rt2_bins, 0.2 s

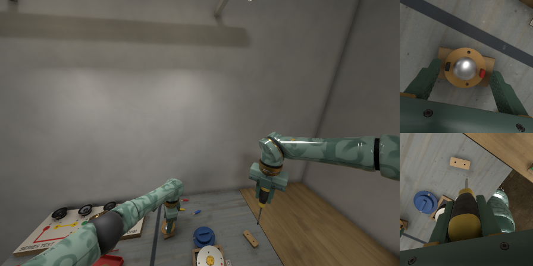R 553 -138 295, 3 -1 -100, -41 -91 0, 29. L 555 265 47, -10 19 -98, 84 54 1, 70. Base. Camera 135 18 688, 92 18 -35, 20 -98 0

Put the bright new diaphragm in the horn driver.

0 128 128 128 128 128 128 255 128 128 119 128 127 127 99 128 128 128
